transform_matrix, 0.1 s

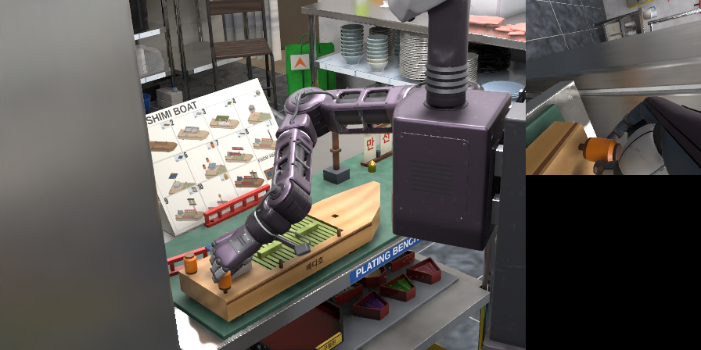R 428 121 933, 55 -21 -81, 35 94 -1, 13, tips 13 20 104, 13 55 106, 5 37 56, -8 35 50, -18 35 45. Base. Camera -238 1085 1673, 46 -78 -42, -88 -47 -7
matrix: -0.759 0.350 0.550 0.428 0.280 0.937 -0.210 0.121 -0.589 -0.006 -0.808 0.933; gripper: 0.013; thumb: 0.013 0.020 0.104; index: 0.013 0.055 0.106; middle: 0.005 0.037 0.056; ring: -0.008 0.035 0.050; little: -0.018 0.035 0.045
base: 0.000 0.000 0.000

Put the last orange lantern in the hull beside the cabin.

matrix: -0.758 0.350 0.550 0.428 0.279 0.937 -0.210 0.121 -0.589 -0.006 -0.808 0.923; gripper: 0.000; thumb: 0.014 0.027 0.103; index: 0.014 0.049 0.104
